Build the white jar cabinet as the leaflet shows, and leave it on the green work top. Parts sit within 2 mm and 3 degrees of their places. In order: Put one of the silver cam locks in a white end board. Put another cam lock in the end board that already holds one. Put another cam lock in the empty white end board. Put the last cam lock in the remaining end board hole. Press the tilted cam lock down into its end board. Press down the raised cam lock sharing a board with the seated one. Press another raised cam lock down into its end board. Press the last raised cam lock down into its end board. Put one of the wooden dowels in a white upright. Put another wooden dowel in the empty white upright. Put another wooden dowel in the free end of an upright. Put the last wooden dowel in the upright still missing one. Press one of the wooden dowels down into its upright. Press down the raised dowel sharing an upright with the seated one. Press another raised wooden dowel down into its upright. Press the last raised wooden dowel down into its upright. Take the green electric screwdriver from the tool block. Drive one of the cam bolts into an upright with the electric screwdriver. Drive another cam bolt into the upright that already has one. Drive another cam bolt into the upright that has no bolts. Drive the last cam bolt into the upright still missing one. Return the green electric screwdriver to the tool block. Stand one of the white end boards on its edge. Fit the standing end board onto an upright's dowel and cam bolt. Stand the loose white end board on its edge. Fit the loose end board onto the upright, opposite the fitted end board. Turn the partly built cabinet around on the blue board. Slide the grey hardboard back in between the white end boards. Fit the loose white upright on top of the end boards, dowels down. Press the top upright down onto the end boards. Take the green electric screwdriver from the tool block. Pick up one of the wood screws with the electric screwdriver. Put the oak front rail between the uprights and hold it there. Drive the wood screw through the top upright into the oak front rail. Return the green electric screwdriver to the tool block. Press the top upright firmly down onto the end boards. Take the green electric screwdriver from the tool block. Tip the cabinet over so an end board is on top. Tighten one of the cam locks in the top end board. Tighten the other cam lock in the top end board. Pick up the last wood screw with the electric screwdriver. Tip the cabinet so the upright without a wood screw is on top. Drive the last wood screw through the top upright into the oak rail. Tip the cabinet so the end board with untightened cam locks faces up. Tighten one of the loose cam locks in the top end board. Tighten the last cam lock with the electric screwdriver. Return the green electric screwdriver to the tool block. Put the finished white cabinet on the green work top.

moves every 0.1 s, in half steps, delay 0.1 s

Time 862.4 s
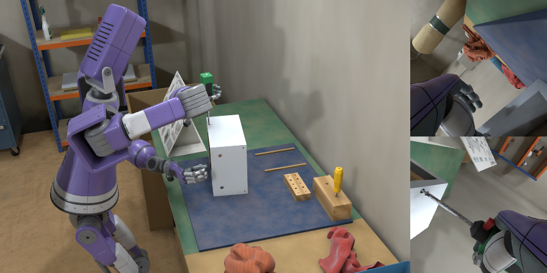C529 R504694685596507527472505596000t516546620i520559621m505548623r488556620e484654585 L485754636598483506494500600046t515484624i521423625m504423625r488422622e384744708

R498516499r500505502
hold
R498516499r500501500
Rr500496498
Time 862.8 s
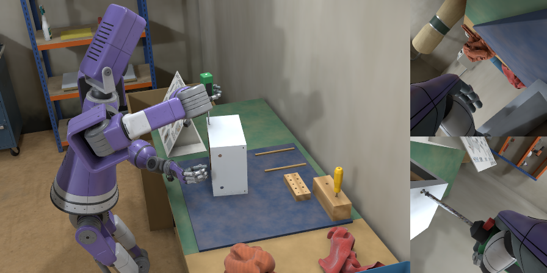C529 R504694685596507527472505596000t516546620i520559621m505548623r488560621e485654585 L485754636598483506494500600046t515484624i521423625m504423625r488422622e384744708

hold
R498518499r500496499
Rr500499500
Rr500502501
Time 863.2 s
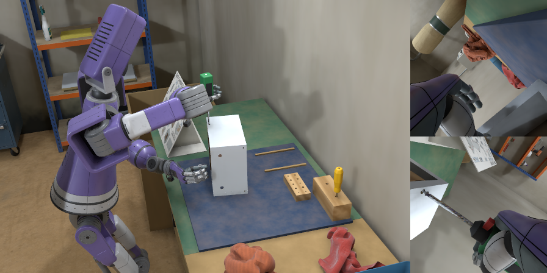C529 R504694685596507527472505596000t516546620i520559621m505548623r488556620e485654585 L485754636598483506494500600046t515484624i521423625m504423625r488422622e384744708

R498518499r500506502
hold
R498518499t503535477r500499500
Rr500493497
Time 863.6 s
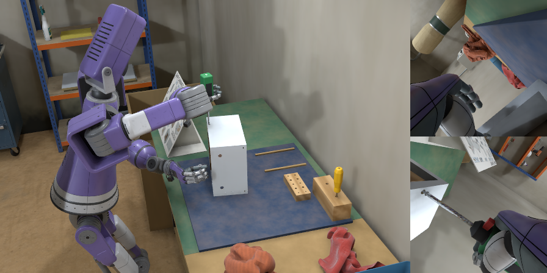C529 R504695685596507527472505596000t516546620i520559621m505548623r488560621e485654585 L485754636598483506494500600046t515484624i521423625m504423625r488422622e384744708

R498518499
R498520499r500501500
Rr500505502
Rt507536476r500504502
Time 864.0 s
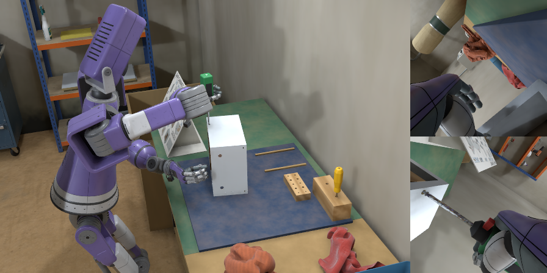C529 R504695685596507527472505596000t515546620i520559621m505548623r488554619e485654585 L485754636598483506494500600046t515484624i521423625m504423625r488422622e384744708

Rr500499500
R498520499
hold
R498520499r500501500
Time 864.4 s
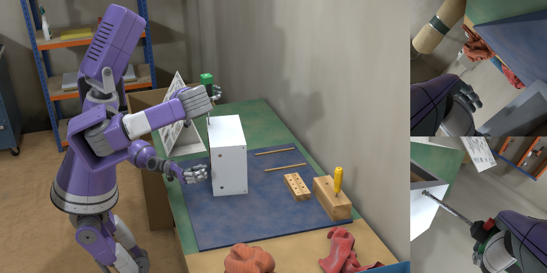C529 R504695685596507527472505596000t516546620i520559621m505548623r488557620e485654585 L485754636598483506494500600046t515484624i521423625m504423625r488422622e384744708

hold
R498522499e506522505
Rr500499500e507532504
Rr500497499
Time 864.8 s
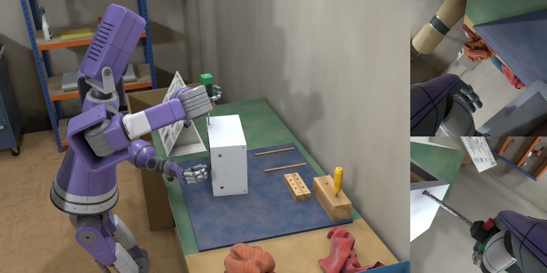C529 R504695685596507527472505596000t516546620i520559621m505548623r488558620e485655585 L485754636598483506494500600046t515484624i521423625m504423625r488422622e384744708

hold
R498522499r500501500
R497522497
hold
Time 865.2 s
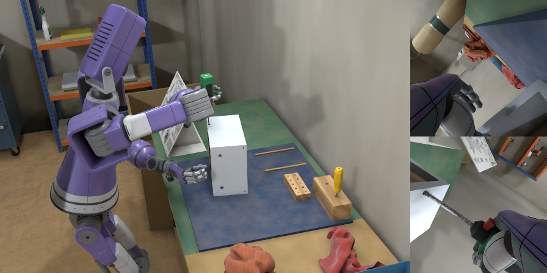C529 R504695685596507527472505596000t516546620i520559621m505548623r488556620e486657584 L485754636598483506494500600046t515484624i521423625m504423625r488422622e384744708

Rr500499500
R498524499
hold
Rr500501500
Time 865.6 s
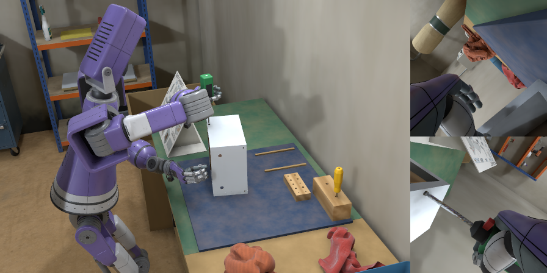C529 R504696685596507528472505596000t516546620i520559621m505548623r488557620e486657584 L485754636598483506494500600046t515484624i521423625m504423625r488422622e384744708

hold
R497524497
Rr500498500
hold
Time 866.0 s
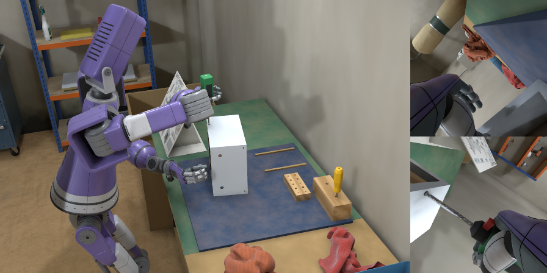C529 R504696685596507528472505596000t516546620i520559621m505548623r488558620e486658584 L485754636598483506494500600046t515484624i521423625m504423625r488422622e384744708

R498524499
Rr500504501
hold
R497524497
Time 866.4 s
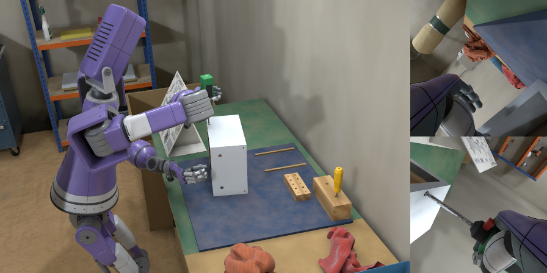C529 R504696685596507528472505596000t516546620i520559621m505548623r488556620e486658584 L485754636598483506494500600046t515484624i521423625m504423625r488422622e384744708

Rr500497499
Rr500494498
hold
Rr500502501
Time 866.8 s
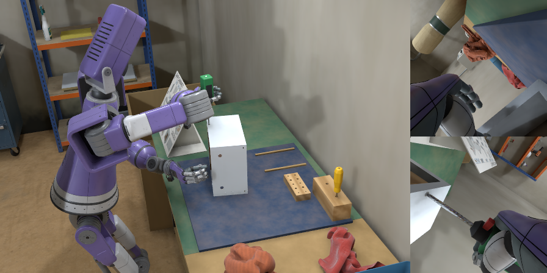C529 R504696685596507528472505596000t516546620i520559621m505548623r488557620e486658584 L485754636598483506494500600046t515484624i521423625m504423625r488422622e384744708

Rr500506502
R498524499
R498526499r500501500
Rr500495498
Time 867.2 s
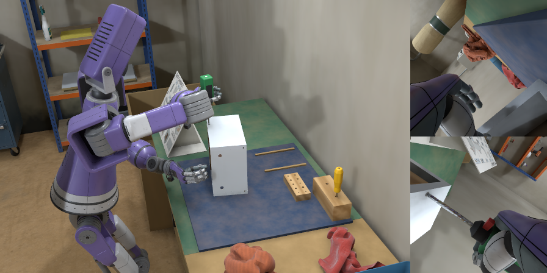C529 R504696685596507528472505596000t516546620i520559621m505548623r488559621e486658584 L485754636598483506494500600046t515484624i521423625m504423625r488422622e384744708

R497528497
hold
Rr500501501
R498528499r500503501
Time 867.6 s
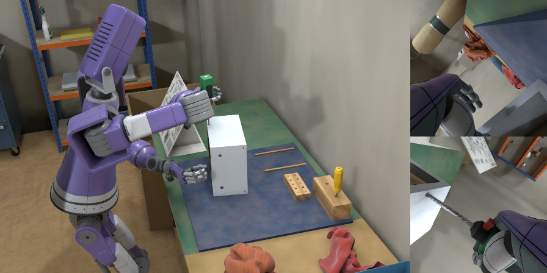C529 R504696685596507528471504596000t516546620i520559621m505548623r488555619e486658584 L485754636598483506494500600046t515484624i521423625m504423625r488422622e384744708

hold
Rr500503501
Rr500499500
Rr500497499
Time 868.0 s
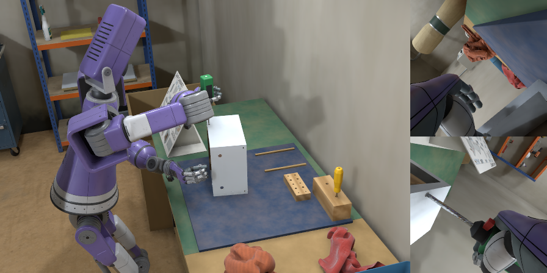C529 R504696685596508529471504596000t516546620i520559621m505548623r488558620e486658584 L485754636598483506494500600046t515484624i521423625m504423625r488422622e384744708

hold
Rr500501500
hold
hold
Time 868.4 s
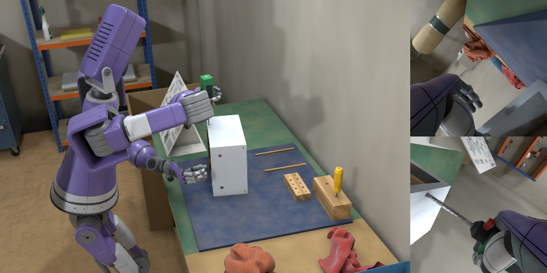C529 R504696685596508529471504596000t516546620i520559621m505548623r488556620e486658584 L485754636598483506494500600046t515484624i521423625m504423625r488422622e384744708

Rr500499500
R497530497r500497499
hold
Rr500501500
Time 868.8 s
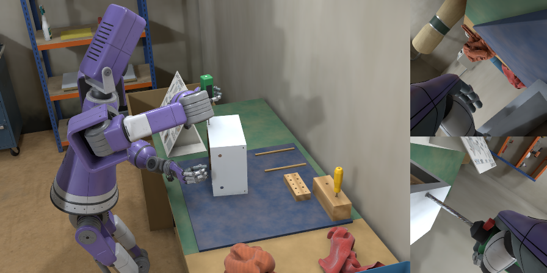C529 R504696685596507529471504596000t516546620i520559621m505548623r488557620e486658584 L485754636598483506494500600046t515484624i521423625m504423625r488422622e384744708

R498530499
hold
Rr500499500
hold
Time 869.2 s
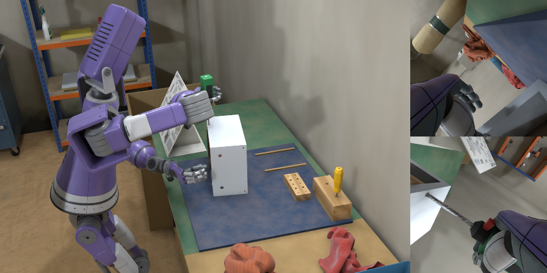C529 R504697685596508528471504596000t516546620i520559621m505548623r488557620e486658584 L485754636598483506494500600046t515484624i521423625m504423625r488422622e384744708

hold
R497524497r500501500 L498496524499502504500t500504500i500496500m500496500r500496500
R497518497r500502501 L493488549499504507500
R497510500 L490484569500506510500
R497506500r500499500 L489480579501508511500
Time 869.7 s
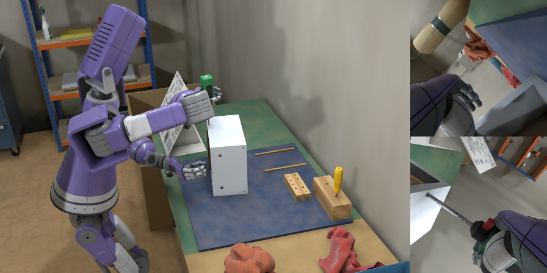C529 R504696685596508528471505596000t516546620i520559621m505548623r488557620e486658584 L485753641599485504495500600051t515486624i521420625m504420625r488420622e383741713

Rr500499500 L490480582501510511500
R497506497r500501500 L492482579501510511500
L494484573500508513500
L497486567500506510500
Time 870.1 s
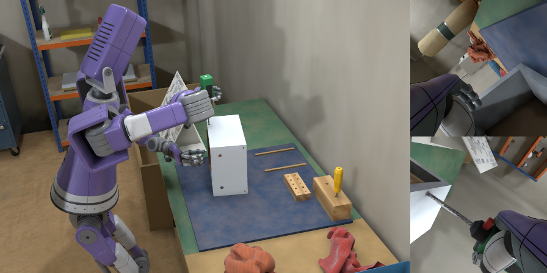C529 R504696685596507528472506596000t517546620i520559621m505548623r488558621e486658584 L482749659600495497503499600053t515488624i521419625m504419625r488419622e385724731

Rr500498499 L499486561501506508500
Rr500496499 L500488562501506508500
L500488562500506510500
Rr500501500 L502488561500506510500
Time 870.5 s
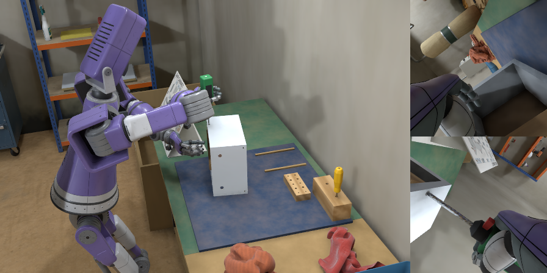C529 R504696684596506527472506596000t517546620i520559621m505548623r488556620e486658584 L482746672600502492508499600053t515488624i521419625m504419625r488419622e387708741

Rt505536476r500506502 L501488555500506510500
L503490547499506507500
Rr500499500 L501496527
Rr500495498 L501500511
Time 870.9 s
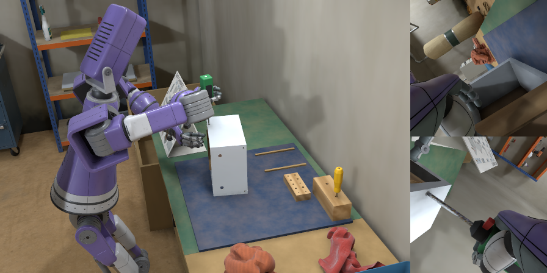C529 R503696684596506527472506596000t517546620i520559621m505548623r488561622e486658584 L482744683599507488512500599053t515488624i521419625m504419625r488419622e386696745

hold
Rr500502501
hold
Rr500505502
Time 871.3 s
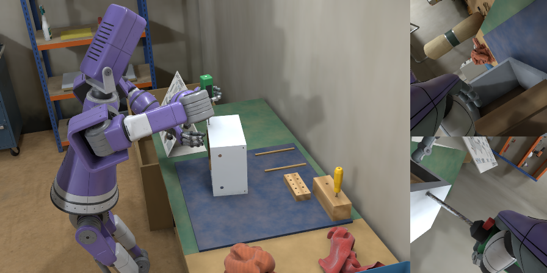C529 R504696684596506527472506596000t517546620i520559621m505548623r488558621e486658584 L482744683599507488512500599053t515488624i521419625m504419625r488419622e386695745

L501502498
Rt504536476r500499499
Rr500496498
L500502500
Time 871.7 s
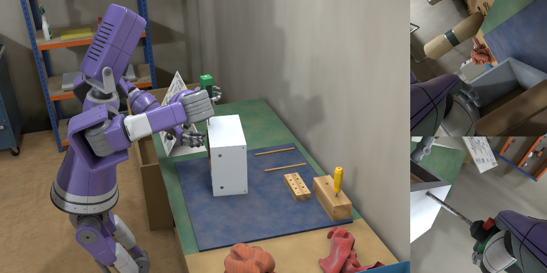C529 R504696684596506527472506596000t517546620i520559621m505548623r488560621e486658584 L483744683599507488512500599053t515488624i521419625m504419625r488419622e386696745

hold
hold
R498504499r500501501 L513502500
R498502499 L526502500
L528502500502502501500
